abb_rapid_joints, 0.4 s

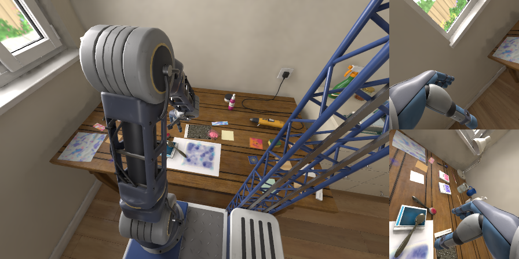R joints 89 16 -9 131 78 31 -121, 244 -537 218, 0 0 -100, 71 -71 0, 67, tips 13 1 106, 18 79 107, 3 83 105, -10 83 102. L joints -7 7 31 106 -38 43 59, 623 -99 397, 0 0 -100, -100 0 0, 81, tips 13 10 103, 18 -89 104, 3 -89 105, -11 -90 102. Torso joints 529. Camera 75 -76 766, 11 -63 -77, -99 -17 0
T_ROB_R: MoveAbsJ [89.2,16.1,-8.6,131.5,77.8,31.3,-120.8], vmax, fine, tool0;
T_ROB_R: g_MoveTo 67.3;
T_ROB_R: Set_thumb [12.8,0.9,105.9];
T_ROB_R: Set_index [17.5,78.8,107.1];
T_ROB_R: Set_middle [3.4,82.7,105.5];
T_ROB_R: Set_ring [-10.4,82.6,102.2];
T_ROB_L: MoveAbsJ [-7.1,7.2,30.6,106.3,-38.0,42.6,59.4], vmax, fine, tool0;
T_ROB_L: g_MoveTo 80.6;
T_ROB_L: Set_thumb [12.6,10.3,103.3];
T_ROB_L: Set_index [17.8,-89.0,104.3];
T_ROB_L: Set_middle [3.4,-89.5,105.3];
T_ROB_L: Set_ring [-10.6,-90.1,102.1];
Set_torso [529.5];

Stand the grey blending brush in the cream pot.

T_ROB_R: MoveAbsJ [84.0,17.6,-7.4,137.0,113.3,20.4,-137.4], vmax, fine, tool0;
T_ROB_R: g_MoveTo 66.9;
T_ROB_R: Set_thumb [12.7,0.2,104.6];
T_ROB_R: Set_index [17.7,82.8,105.5];
T_ROB_R: Set_middle [3.4,78.9,105.6];
T_ROB_R: Set_ring [-10.4,79.4,102.2];
